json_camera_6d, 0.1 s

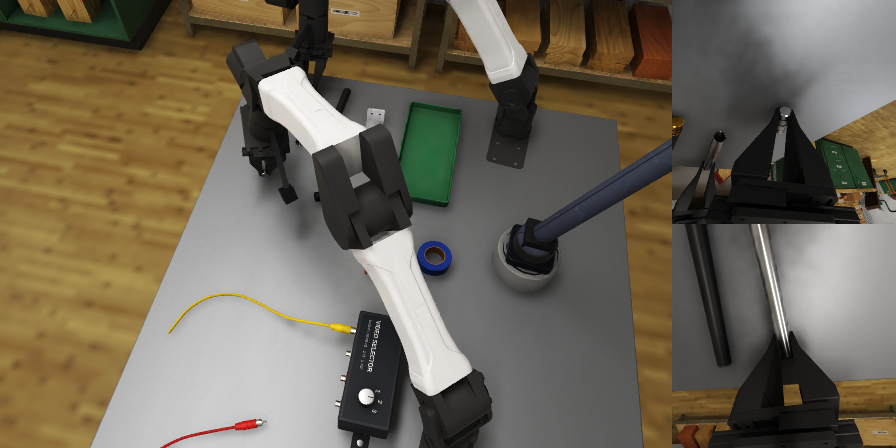R -54 -271 1082, -4 73 68, -99 -11 7, 15. L -130 -97 972, -20 27 94, -97 10 -24, 12. Camera 787, 0 -53 -85
{"right": {"position": [-0.054, -0.271, 1.082], "rotation": [-0.128, 0.673, -0.729, -0.991, -0.113, 0.070], "gripper": 0.015}, "left": {"position": [-0.130, -0.097, 0.972], "rotation": [0.162, 0.958, -0.235, -0.966, 0.105, -0.238], "gripper": 0.012}}

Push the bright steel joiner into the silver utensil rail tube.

{"right": {"position": [-0.053, -0.270, 1.082], "rotation": [-0.128, 0.674, -0.728, -0.991, -0.110, 0.072], "gripper": 0.005}, "left": {"position": [-0.130, -0.096, 0.970], "rotation": [0.167, 0.956, -0.240, -0.964, 0.107, -0.242], "gripper": 0.002}}
